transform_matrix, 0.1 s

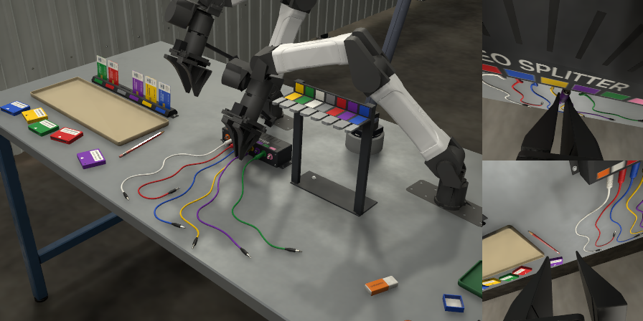R 310 -345 142, 51 6 -86, 6 99 11, 40. L 323 -137 38, 61 6 -79, -12 99 -2, 9. Camera 1131 826 769, -55 -66 -51, -76 65 -1
right matrix: -0.859 0.062 0.508 0.310 0.107 0.992 0.060 -0.345 -0.501 0.106 -0.859 0.142; gripper: 0.040
left matrix: -0.782 -0.123 0.611 0.323 -0.111 0.992 0.058 -0.137 -0.613 -0.022 -0.790 0.038; gripper: 0.009

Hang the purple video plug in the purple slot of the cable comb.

right matrix: -0.860 0.060 0.507 0.310 0.106 0.992 0.062 -0.345 -0.500 0.107 -0.859 0.142
left gripper: 0.000
